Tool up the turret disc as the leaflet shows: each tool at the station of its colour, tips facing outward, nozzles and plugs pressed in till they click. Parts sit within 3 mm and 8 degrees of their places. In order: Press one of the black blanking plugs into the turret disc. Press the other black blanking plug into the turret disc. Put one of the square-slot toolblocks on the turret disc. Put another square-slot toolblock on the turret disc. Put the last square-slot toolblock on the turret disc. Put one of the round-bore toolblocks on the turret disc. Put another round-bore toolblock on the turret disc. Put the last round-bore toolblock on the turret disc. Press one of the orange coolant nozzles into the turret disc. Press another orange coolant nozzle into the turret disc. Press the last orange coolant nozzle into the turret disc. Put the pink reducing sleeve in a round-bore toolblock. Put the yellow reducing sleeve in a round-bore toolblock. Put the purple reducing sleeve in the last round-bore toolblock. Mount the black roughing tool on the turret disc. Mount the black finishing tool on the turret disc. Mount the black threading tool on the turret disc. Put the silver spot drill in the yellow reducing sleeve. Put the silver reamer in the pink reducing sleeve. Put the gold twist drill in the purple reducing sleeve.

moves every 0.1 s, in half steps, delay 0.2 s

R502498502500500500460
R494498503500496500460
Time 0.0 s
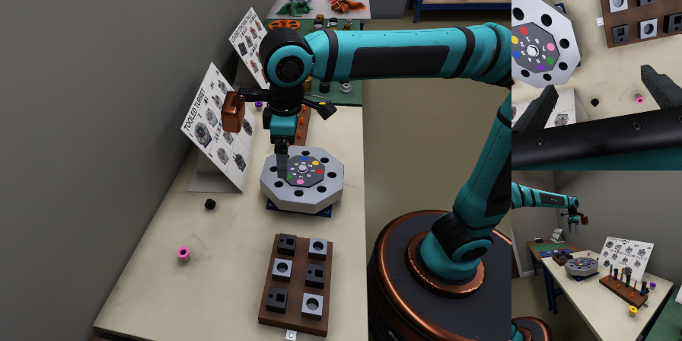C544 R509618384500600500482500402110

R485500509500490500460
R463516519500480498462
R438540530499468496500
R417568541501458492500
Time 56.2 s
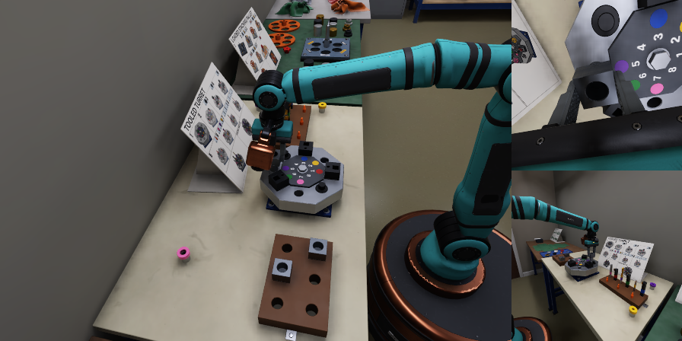C544 R502660432500600500598500478044

R502508500
R502508500
R502508500
R502508500
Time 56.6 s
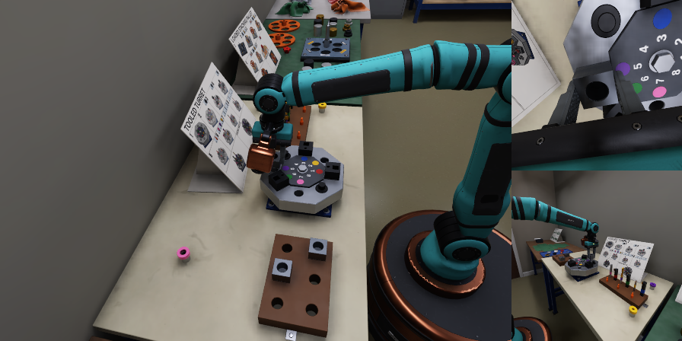C544 R502663432500600500598500478044

R502508500
R502508500
R502508500
R502508500
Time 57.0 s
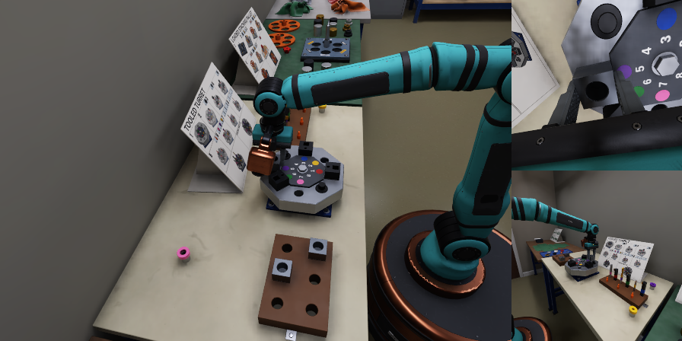C544 R502666432499600500598501478044

R502508500
hold
hold
hold
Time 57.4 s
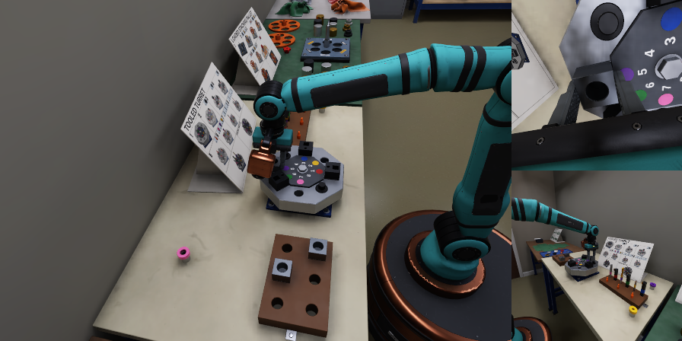C544 R502668431500600500598500478044

R502498500500500500514
R502498500500500500511
hold
hold
R502496500
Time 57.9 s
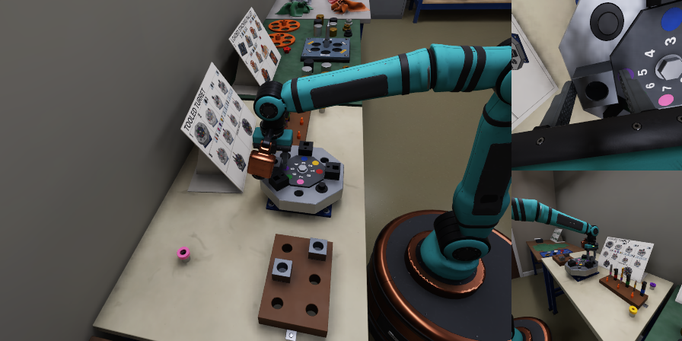C544 R502668431500600500598500478055

R502482500
R502466498
R502454491500504500500
R503450477500512500503
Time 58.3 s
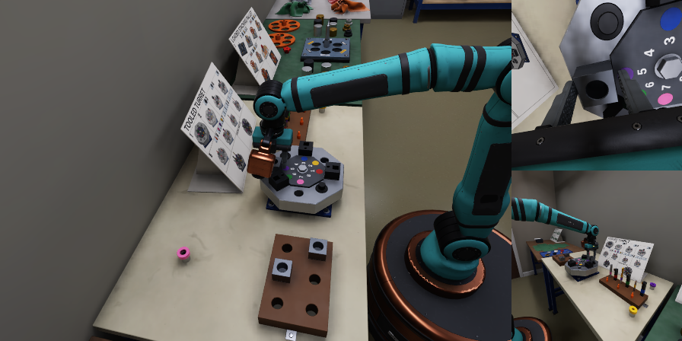C544 R502666431500600500598500478055

R503456444500530500500
R504468408500548500500
R504482375500566500500
R504494359500574500500
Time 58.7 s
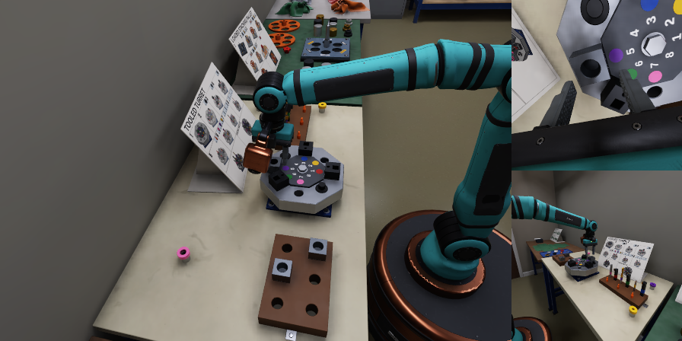C544 R502659426500600500594500467058

R505502351498578501500
R506508350498580501500
R507512350498582501500
R505516350499580501500
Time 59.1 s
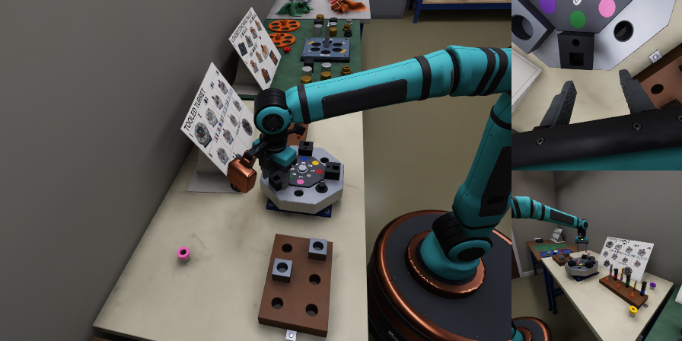C544 R502658401500600501571501429058

R506520349499580502500
R504524352497578501500
R505526357497576501500
R505530370498570500500
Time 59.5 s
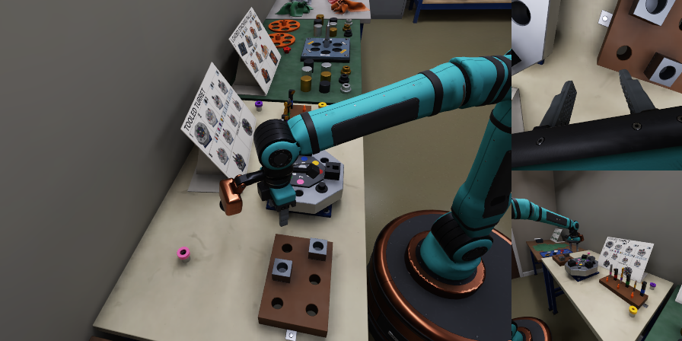C544 R503661374500600501528501404058

R506532392498558500500
R504532416498546500500
R501530448498528500500
R502526473500514500500
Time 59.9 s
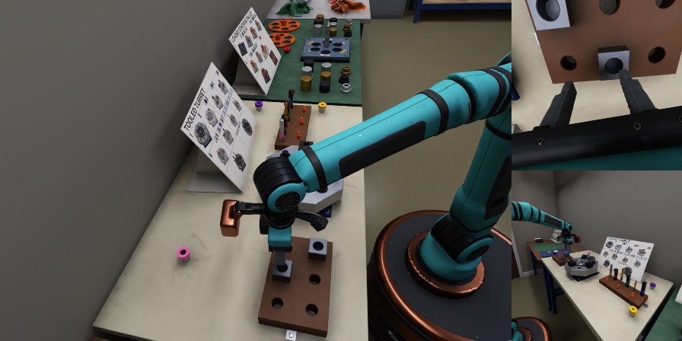C544 R504667352500600501488501401058

R502516491
hold
R502500502
R502498502498500500500
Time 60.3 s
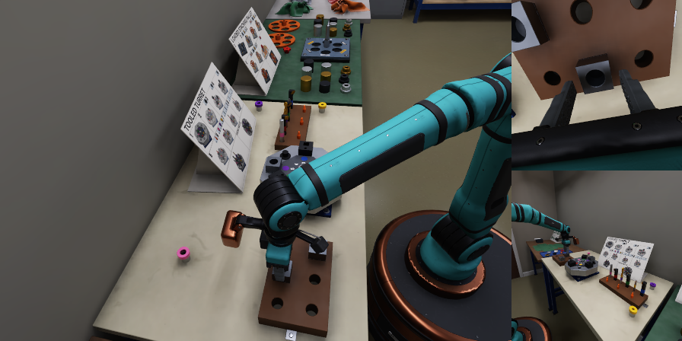C544 R504671347500600501478501402058

hold
hold
hold
hold
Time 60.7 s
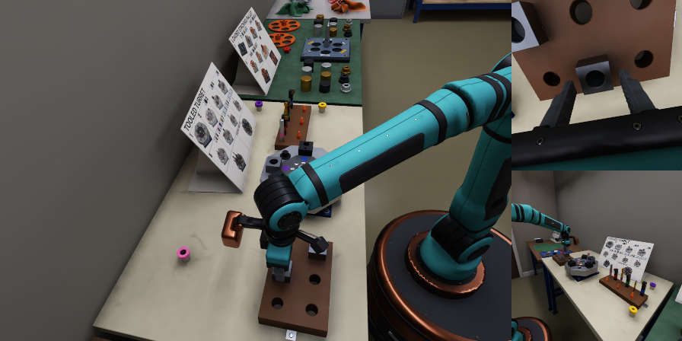C544 R504671347500600500478500402058

R503496503
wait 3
R501510504
R501522504
R501534504
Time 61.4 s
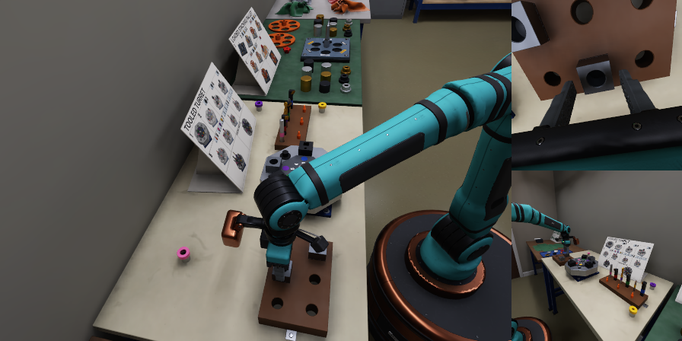C544 R504671347500600500478500402058

R502538502
R502530502
R502518502500500500474
hold
